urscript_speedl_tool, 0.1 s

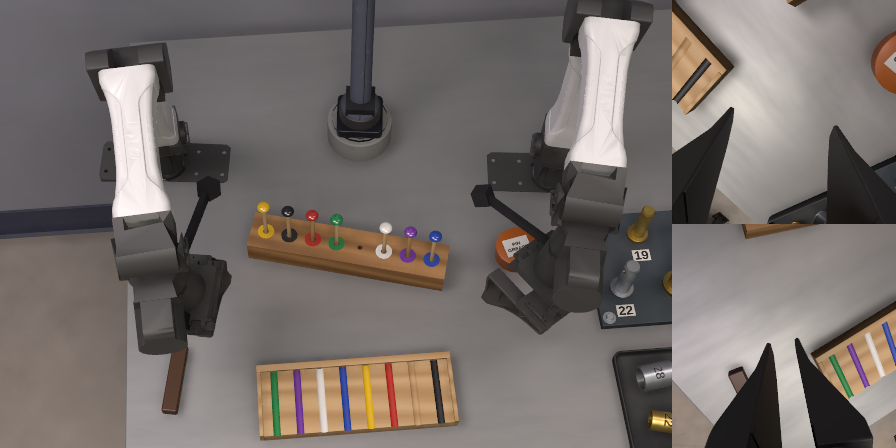R -152 1352 650, 31 94 15, 94 -27 -20, 18. L 235 1371 652, -22 97 -11, 74 24 63, 75. Camera 1488, 0 88 48, 100 0 0

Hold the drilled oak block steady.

speedl(in_tool([0.104, 0.100, 0.130, -0.14, 0.73, 0.40]), a=5) # right
rq_move(193) # right
speedl(in_tool([0.174, 0.019, 0.055, 0.12, 0.29, -0.90]), a=5) # left
rq_move(0) # left
